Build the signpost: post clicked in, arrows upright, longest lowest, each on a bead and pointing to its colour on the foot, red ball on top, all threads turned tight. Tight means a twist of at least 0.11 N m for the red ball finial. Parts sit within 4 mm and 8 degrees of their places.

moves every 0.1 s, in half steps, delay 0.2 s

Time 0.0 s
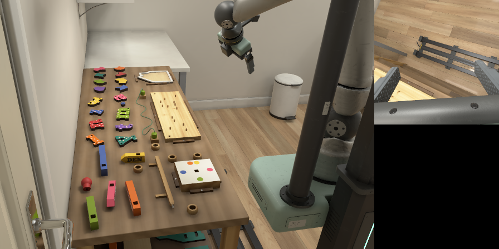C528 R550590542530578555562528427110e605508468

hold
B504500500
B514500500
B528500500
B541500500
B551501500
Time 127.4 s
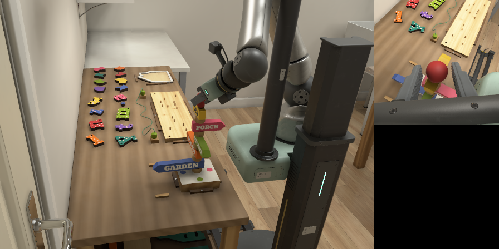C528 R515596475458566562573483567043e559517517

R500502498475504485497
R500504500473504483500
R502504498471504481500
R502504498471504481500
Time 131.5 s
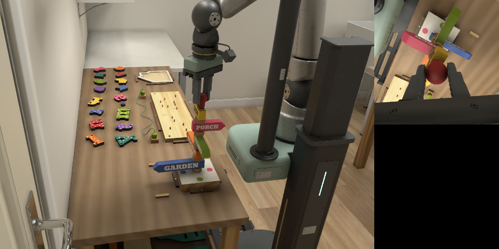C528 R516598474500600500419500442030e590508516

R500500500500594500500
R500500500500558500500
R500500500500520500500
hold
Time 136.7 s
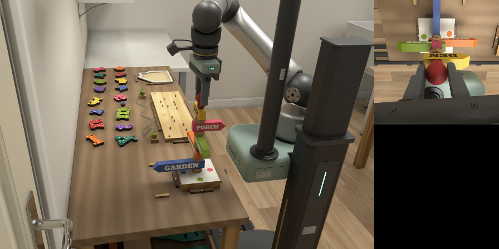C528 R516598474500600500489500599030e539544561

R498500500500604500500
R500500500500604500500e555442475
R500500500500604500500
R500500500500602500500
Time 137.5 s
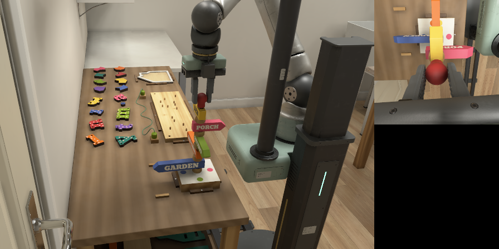C528 R516598474500600500600500509030e565520548

R500500500502604500500
R500500500502602500500
R500498500500602500500
R500498500500604500500
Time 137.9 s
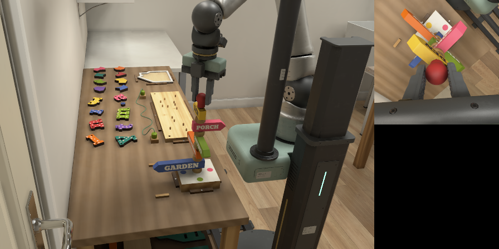C528 R516598474500600500576500435030e579512533

R500498500500604500500
R500498500500604500500
R498498500500602500500
R500498498500602500500
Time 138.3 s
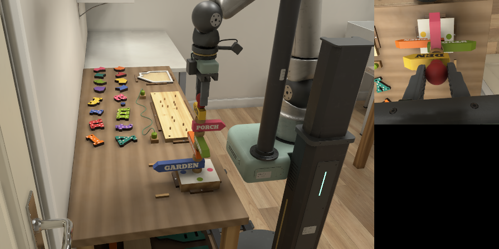C528 R516599474500600500506500400030e589509519

R500498498500604500500
R500500500500604500500
R500500500500604500500
R500500500500604500500
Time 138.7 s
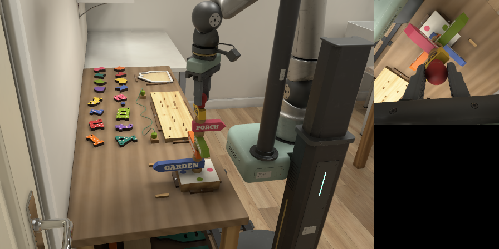C528 R516599474500600500433500426030e590508515

R500500500500604500500
R500500500500596500500
R500500500500560500500
hold
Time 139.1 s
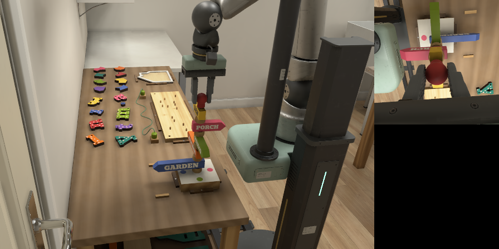C528 R516599474500600500400500494030e590508515

hold
R500498500500500500500
hold
hold
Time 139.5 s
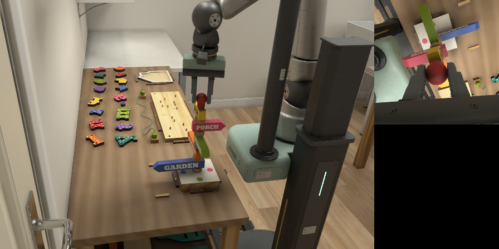C528 R516599474500600500400500503030e590508515

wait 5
R500498500500500500510
hold
hold
hold
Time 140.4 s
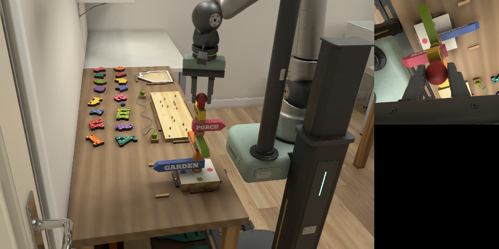C528 R516598474500600500400500503040e590508516

R500500500500476500500
R500500500500434500500
R500500500500406500500
R500500500500398500500e500500502
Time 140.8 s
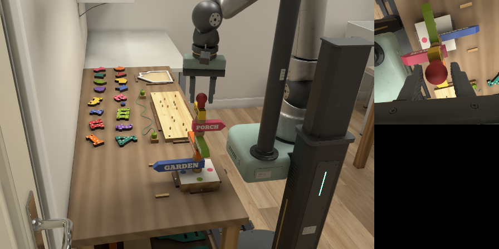C528 R516598474500600500402500480040e590508516

R500500500500396500500
R502500500500396500500
R500500500500396500500e496500508
R500500502500396500500
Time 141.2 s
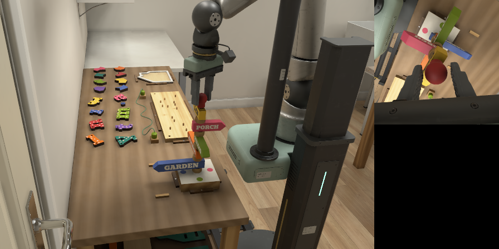C528 R516598474500600500446500416040e589509518

R500500500500396500500
R500500500500396500500
R500500500502396500500
R500500502500396500500
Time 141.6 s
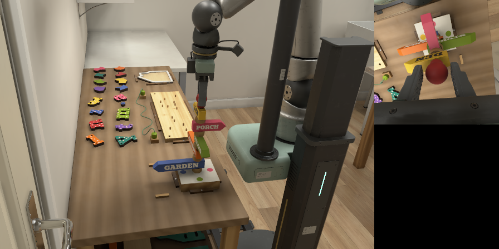C528 R516598474500600500523500403040e586509524

R500500500500396500500
R500500500500398500500
R500500498500398500500
R500500500500396500500
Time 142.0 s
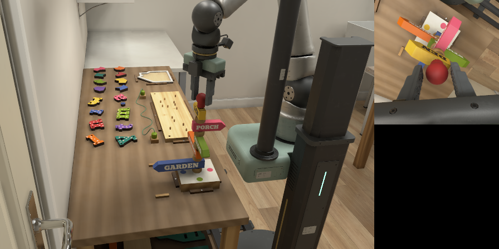C528 R516598474500600500586500448040e574514539

R500500500500396500500
R500500500500398500500
R500500500500398500500
R500502500500396500500e434558541
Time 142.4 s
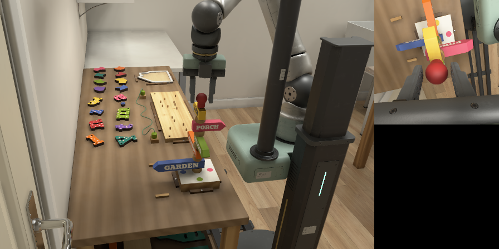C528 R516598474500600500597500525040e561524551

R500502500500396500500
R500500500500396500500
R500500500500398500500
R500500500500398500500e443562517
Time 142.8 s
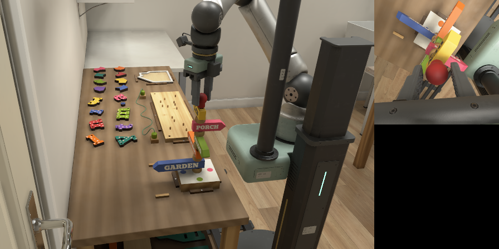C528 R516598474500600500549500587040e547536559

R500500500500396500500
R500502500500396500500
R500500500500396500500e450562502
R500500500500396500500
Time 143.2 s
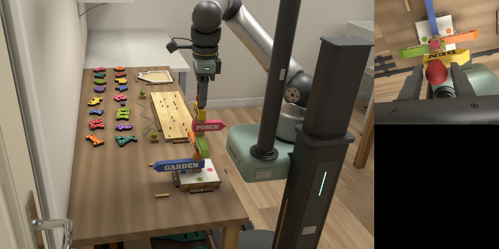C528 R516598474500600500472500596040e535550562

R500502500500420500500
R502500500500464500500
hold
R500500500
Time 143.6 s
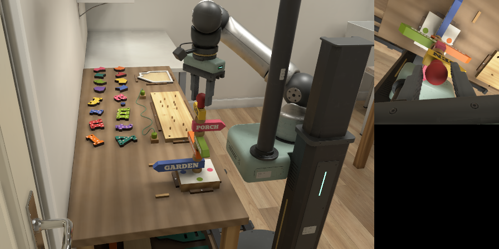C528 R516598474500600500425500566040e528559562

R500500500500500500483
R500500500
hold
hold
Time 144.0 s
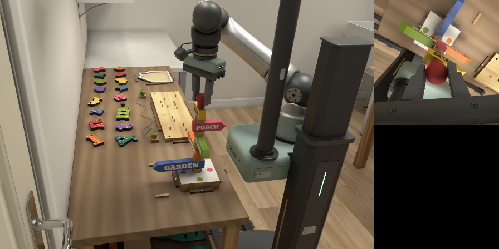C528 R516598474500600500425500566030e528559562

R500500500500524500500e506492500
R500500500500566500490
R500500500500596500500
R500500500500604500500e546440498
R500500500500604500500
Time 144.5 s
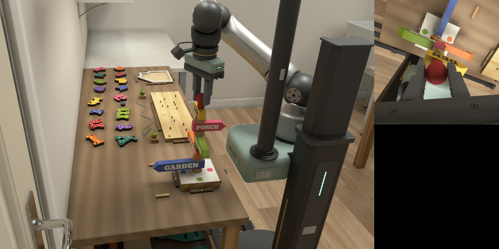C528 R516598474500600500451500587030e533552562

R500500500500604500500
R500500500500604500500e551442485
R500500500500604500500
R500500500500604500500
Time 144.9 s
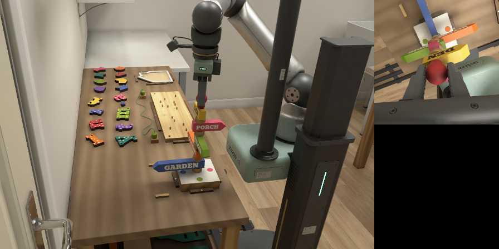C528 R516598474500600500528500596030e545539560

R500500500500602500500
R500500500500602500500e556448465
R500500500500604500500
R500500500500604500500
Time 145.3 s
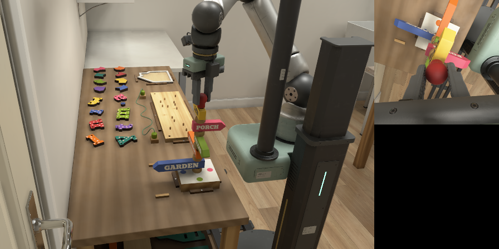C528 R516598474500600500588500547030e558526553

R500500500500604500500
R500500500500604500500
R500500500500602500500
R500500500500602500500e555470435
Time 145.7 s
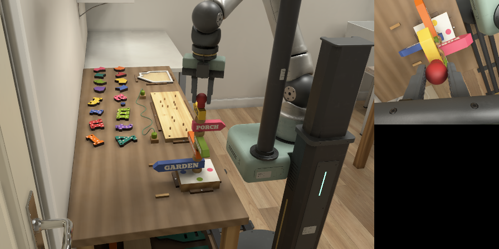C528 R516598474500600500595500469030e572515541

R500500500500604500500
R500500500500604500500
R500500500500602500500
R500500500500602500500
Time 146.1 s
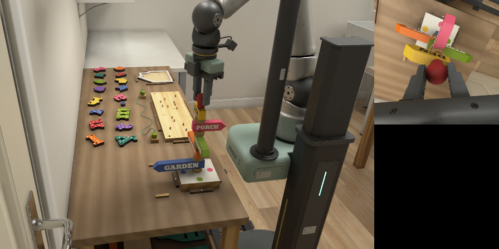C528 R516599474500600500544500410030e584509526

R500500500500604500500
R500500500500604500500
R500500500500604500500
R500500500500604500500
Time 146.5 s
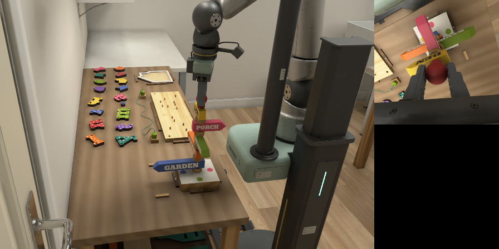C528 R516599474500600500467500406030e590508517

R500500500500604500500
R500500500500604500500
R500500500500604500500
R500500500500578500500
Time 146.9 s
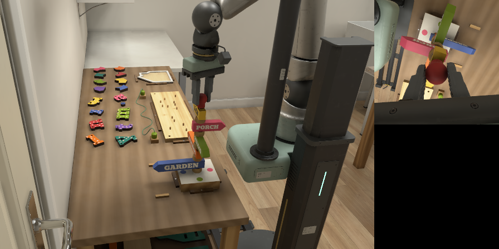C528 R516599474500600501409500458030e590508515

R500500500500538500500
hold
hold
hold
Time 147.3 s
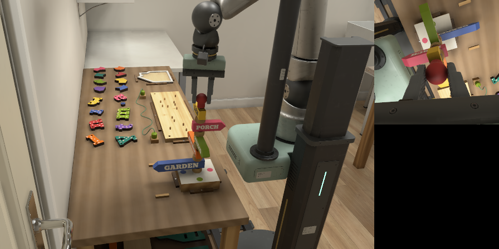C528 R516599474500600500400500503030e590508515

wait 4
R500502500500500500510
hold
hold
hold
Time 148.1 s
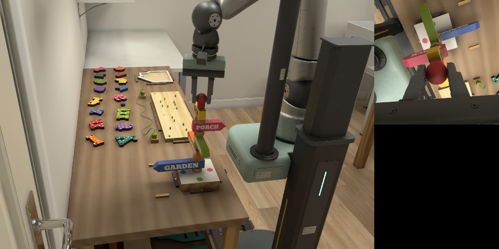C528 R516599474500600500400500503040e590508515

R500500500500476500500
R500500500500434500500
R500500500500406500500
R500500500500398500500
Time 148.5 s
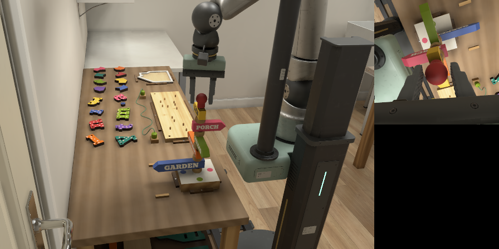C528 R516599474500600501401500489040e590508515

R500500500500396500500e498502504
R500500500500396500500
R500500500500396500500
R500500500500396500500e496500506
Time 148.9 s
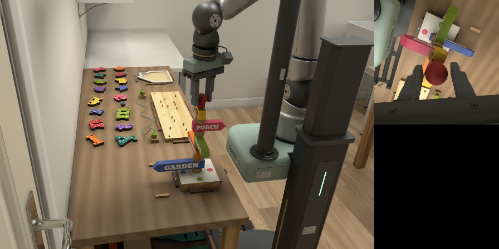C528 R516599474500600500438500422040e590509516

R500500500500396500500
R500500500500396500500
R500500500500396500500
R500500500500396500500
